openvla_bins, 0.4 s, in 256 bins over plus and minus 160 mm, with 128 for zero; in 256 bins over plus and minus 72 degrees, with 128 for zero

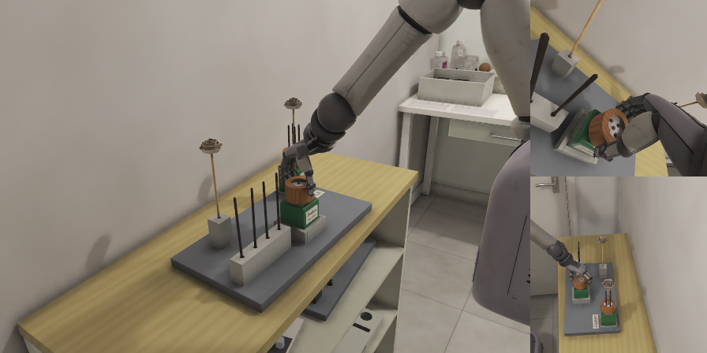R 68 17 913, 5 90 43, -61 -32 73, 64, tips 12 1 105, 18 78 105, 3 78 105, -11 78 102. Base. Camera 548, -5 -90 -43

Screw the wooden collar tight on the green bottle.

131 128 127 124 59 95 202 128 128 128 128 128 128 128 128 128 128 128 128 128 128 128
